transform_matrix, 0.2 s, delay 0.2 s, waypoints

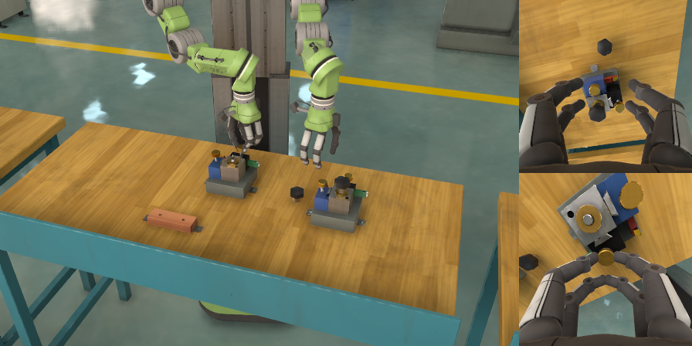R 332 19 113, 0 0 -100, -70 -71 0, 17, tips 18 -16 146, 18 18 146, -18 4 141, -18 -5 141. L 476 232 175, 0 0 -100, -88 48 0, 64, tips 19 40 147, 18 -40 147, -18 -40 147, -18 40 147. Base. Camera 1732 171 991, -82 -7 -57, -7 100 -2
right matrix: 0.712 -0.702 -0.002 0.332 -0.702 -0.712 -0.004 0.019 0.001 0.004 -1.000 0.113; gripper: 0.017; thumb: 0.018 -0.016 0.146; index: 0.018 0.018 0.146; middle: -0.018 0.004 0.141; ring: -0.018 -0.005 0.141
left matrix: -0.481 -0.877 0.002 0.476 -0.877 0.481 -0.001 0.232 0.000 -0.003 -1.000 0.175; gripper: 0.064; thumb: 0.019 0.040 0.147; index: 0.018 -0.040 0.147; middle: -0.018 -0.040 0.147; ring: -0.018 0.040 0.147
base: 0.000 0.000 0.000

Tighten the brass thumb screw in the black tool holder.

right matrix: 0.265 -0.964 -0.004 0.341 -0.964 -0.265 -0.003 0.023 0.002 0.004 -1.000 0.114; gripper: 0.003; thumb: 0.018 0.018 0.126; index: 0.018 -0.029 0.114; middle: -0.018 -0.027 0.118; ring: -0.018 0.027 0.118
left matrix: -0.481 -0.877 0.002 0.476 -0.877 0.481 -0.001 0.232 0.000 -0.002 -1.000 0.175
